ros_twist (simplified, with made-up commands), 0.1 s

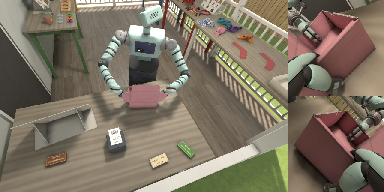R 556 -73 826, 0 1 -100, -19 98 1, 39, tips 13 20 104, 18 71 105, 3 72 106. L 506 167 815, 0 0 -100, -22 98 0, 5, tips 13 -38 104, 18 -55 104, 4 -56 105. Base. Camera 1263 75 1839, -61 -2 -79, -12 99 7

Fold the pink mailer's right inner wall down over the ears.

right_twist: {linear: {x: 0.007, y: -0.026, z: 0.001}, angular: {x: 0.00, y: 0.00, z: 0.00}}
right_gripper: {position: 0.026}
right_thumb: {thumb_x: 0.000, thumb_y: 0.000, thumb_z: 0.000}
right_index: {index_x: -0.004, index_y: -0.009, index_z: -0.002}
right_middle: {middle_x: 0.000, middle_y: -0.023, middle_z: -0.006}
left_twist: {linear: {x: 0.000, y: 0.000, z: 0.000}, angular: {x: 0.00, y: 0.00, z: 0.00}}
left_gripper: {position: 0.000}
left_thumb: {thumb_x: 0.000, thumb_y: 0.000, thumb_z: 0.000}
left_index: {index_x: 0.000, index_y: 0.000, index_z: 0.000}
left_middle: {middle_x: 0.000, middle_y: 0.000, middle_z: 0.000}
cmd_vel: {linear: {x: 0.000, y: 0.000}, angular: {z: 0.00}}
